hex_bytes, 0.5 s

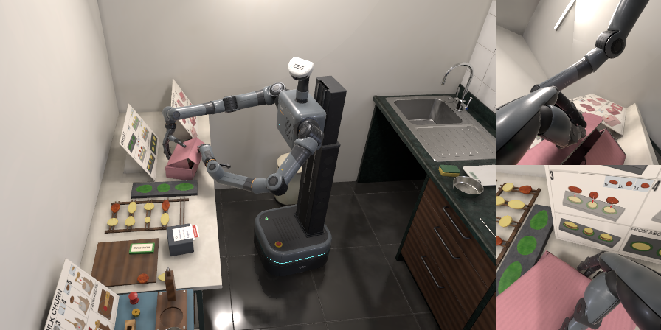R -371 1372 1884, 62 67 -42, -76 65 -8, 96, tips 17 -13 122, 29 106 123, 6 107 124, -18 107 121. L -209 1347 1859, -33 58 75, 24 82 -53, 0, tips 17 -41 123, 24 -51 124, 6 -50 124, -13 -51 121. Base. Camera 1475, 2 61 79, 100 -3 0

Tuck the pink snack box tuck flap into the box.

80080080080080080000080080080080080080080080D8078008008007228348D8800800800FFF80081680F8007F580E800800800800800800800800800
